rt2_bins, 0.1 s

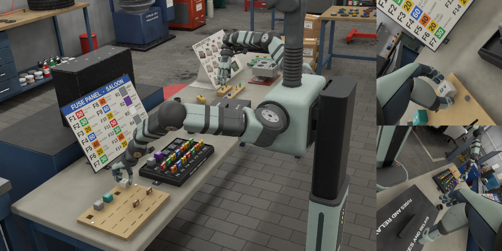R 519 -426 196, 0 0 -100, -14 99 0, 81, tips 13 -10 103, 18 89 104, 3 90 105, -11 90 102. L 602 319 27, 0 0 -100, -100 -1 0, 42, tips 12 -12 104, 20 -66 106, 5 -66 105, -8 -34 55. Base. Camera -355 1321 920, 48 -75 -44, -86 -51 -6

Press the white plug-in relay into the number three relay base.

0 128 128 128 128 128 128 0 128 128 128 128 128 128 128 128 128 128 128 128 128 128 127 128 128 128 140 128 126 128 128 131 128 128 130 128 128 128 128 128 128 128
